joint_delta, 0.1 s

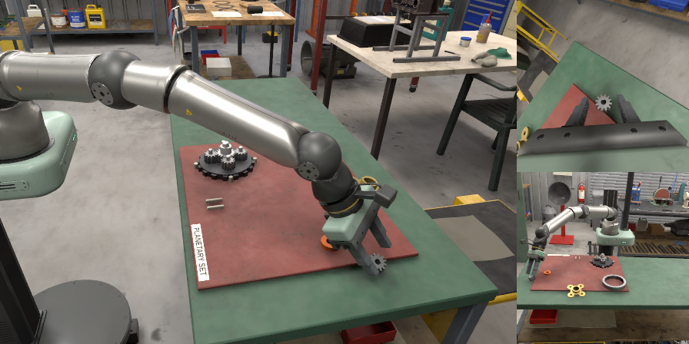R joints 41 73 12 33 -2 40 11, 735 -498 46, 53 -22 -82, -70 -66 -27, 52. Torso joints 536. Camera 401 -926 525, 21 82 -54, 97 -23 4

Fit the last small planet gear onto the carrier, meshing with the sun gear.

R495518498483500498501500
